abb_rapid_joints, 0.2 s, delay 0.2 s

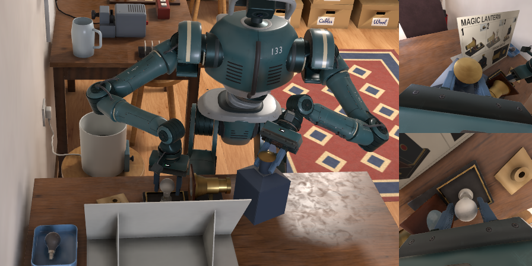R joints 55 55 -60 110 -108 97 60, 424 -262 87, 0 0 -100, -20 -98 0, 54. L joints 58 29 -55 121 -143 75 39, 498 4 246, 67 -49 -57, -59 -81 1, 35. Torso joints 341. Base. Camera 1919 -302 1314, -82 7 -56, 3 100 8
T_ROB_R: MoveAbsJ [55.1,55.1,-59.7,110.3,-108.1,97.1,60.3], vmax, fine, tool0;
T_ROB_R: g_MoveTo 53.5;
T_ROB_L: MoveAbsJ [57.9,29.0,-55.5,121.5,-142.9,74.9,39.5], vmax, fine, tool0;
T_ROB_L: g_MoveTo 35.4;
Set_torso [340.7];
Set_base [0.0,0.0,0.0];

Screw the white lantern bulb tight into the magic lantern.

T_ROB_R: MoveAbsJ [57.8,56.1,-63.4,110.3,-106.8,95.0,9.1], vmax, fine, tool0;
T_ROB_L: MoveAbsJ [58.0,29.0,-55.4,121.6,-142.9,74.9,39.5], vmax, fine, tool0;
T_ROB_L: g_MoveTo 0.1;
Set_base [0.0,0.1,0.0];
